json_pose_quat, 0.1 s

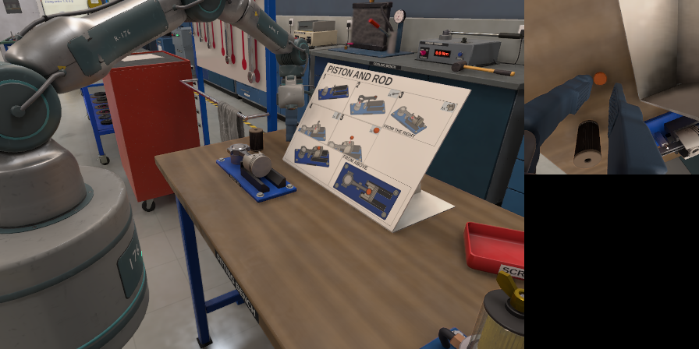R 579 419 45, -5 -19 -98, -27 -94 19, 28. Camera 336 -566 417, 13 89 -44, 99 -16 -3
{"arm": {"position": [0.579, 0.419, 0.045], "rotation": [0.097, 0.985, -0.139, -0.013], "gripper": 0.028}}

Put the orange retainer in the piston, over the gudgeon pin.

{"arm": {"position": [0.580, 0.420, 0.026]}}
